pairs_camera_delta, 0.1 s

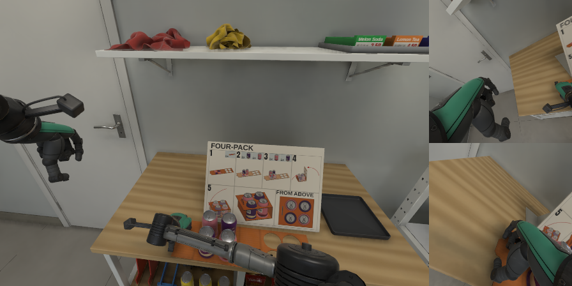R -135 332 664, 0 87 50, 16 -49 85, 30, tips 15 16 107, 16 78 108, 6 43 74, -10 40 66, -21 39 59. L -316 58 422, -1 87 49, 21 48 -85, 37, tips 15 -11 112, 15 -82 113, 6 -43 74, -10 -41 66, -21 -39 59. Base. Camera 1467, 0 -87 -50

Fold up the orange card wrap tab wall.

R: position x=+1 y=+5 z=+3 rotation rx=+0.0 ry=+0.1 rz=-0.1 grip=-4 thumb thumb_x=+2 thumb_y=+3 thumb_z=-1 index index_x=+1 index_y=-4 index_z=+0 middle middle_x=+0 middle_y=+0 middle_z=+0 ring ring_x=+0 ring_y=+0 ring_z=-1 little little_x=+0 little_y=+0 little_z=-1 | L: position x=+0 y=+0 z=+1 grip=+1 thumb thumb_x=-1 thumb_y=+0 thumb_z=-1 index index_x=+0 index_y=+0 index_z=+0 middle middle_x=+0 middle_y=+0 middle_z=+0 ring ring_x=+0 ring_y=+0 ring_z=+0 little little_x=+0 little_y=+0 little_z=+0 | base forward=+0 left=+0 turn_left=+0.0
